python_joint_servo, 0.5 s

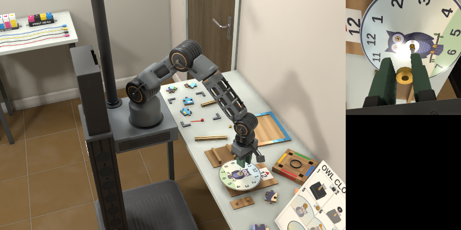R joints 52 38 97 1 43 -163, 361 -387 113, 2 -2 -100, -94 -35 -2, 22. Torso joints 527. Base. Camera -225 -1431 1265, 22 76 -61, 95 -30 -3
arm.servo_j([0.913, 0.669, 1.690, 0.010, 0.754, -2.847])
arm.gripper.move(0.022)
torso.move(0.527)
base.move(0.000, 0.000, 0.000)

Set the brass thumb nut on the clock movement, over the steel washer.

arm.servo_j([0.942, 0.702, 1.642, 0.007, 0.796, -2.927])
arm.gripper.move(0.018)
